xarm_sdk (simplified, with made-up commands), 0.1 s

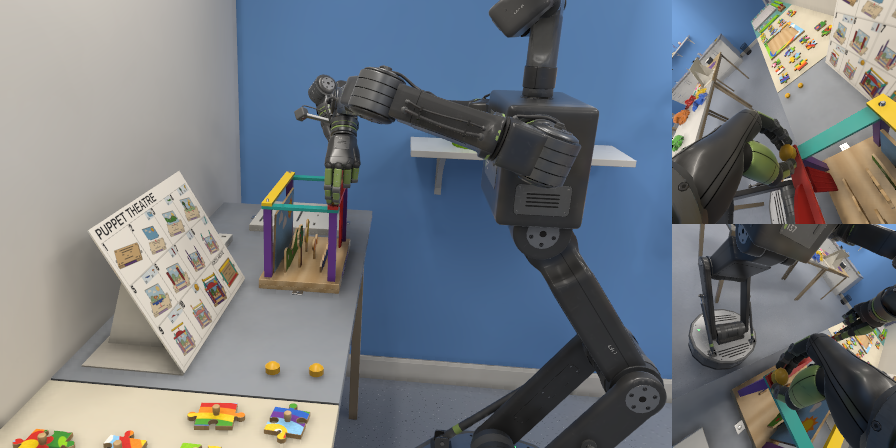R 443 -261 1029, 0 1 -100, -56 83 1, 21, tips 16 30 124, 23 66 126, 6 65 125, -10 42 59, -22 40 54. L 441 7 1029, 1 0 -100, 5 -100 0, 19, tips 16 -31 124, 24 -65 125, 7 -65 125, -10 -43 56, -22 -42 51. Base. Camera 302 1310 1413, 10 -94 -32, -99 -11 2
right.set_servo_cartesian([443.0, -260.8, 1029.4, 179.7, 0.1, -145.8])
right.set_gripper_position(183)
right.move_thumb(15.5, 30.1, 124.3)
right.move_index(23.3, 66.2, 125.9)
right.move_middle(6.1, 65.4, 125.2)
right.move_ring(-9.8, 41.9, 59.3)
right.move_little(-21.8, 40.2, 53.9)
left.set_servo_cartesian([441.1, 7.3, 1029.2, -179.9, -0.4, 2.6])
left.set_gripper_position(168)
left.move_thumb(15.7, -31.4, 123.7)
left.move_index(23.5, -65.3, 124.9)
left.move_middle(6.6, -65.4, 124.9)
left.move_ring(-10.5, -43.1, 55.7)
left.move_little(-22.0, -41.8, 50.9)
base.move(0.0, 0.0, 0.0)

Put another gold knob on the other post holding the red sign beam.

right.set_servo_cartesian([442.2, -261.4, 1029.1, 180.2, -0.3, -154.3])
right.set_gripper_position(51)
right.move_thumb(15.6, 35.0, 123.1)
right.move_index(23.1, 63.1, 124.9)
right.move_middle(6.1, 63.5, 124.6)
right.move_ring(-9.9, 41.9, 58.8)
right.move_little(-21.4, 40.3, 53.7)
left.set_servo_cartesian([440.1, 8.2, 1029.2, -179.8, -0.3, -5.9])
left.set_gripper_position(38)
left.move_thumb(16.9, -43.4, 120.1)
left.move_index(22.3, -59.1, 123.0)
left.move_middle(6.6, -59.9, 122.9)
left.move_ring(-10.6, -42.7, 55.7)
left.move_little(-21.3, -40.9, 51.6)
base.move(0.0, 0.1, 0.0)
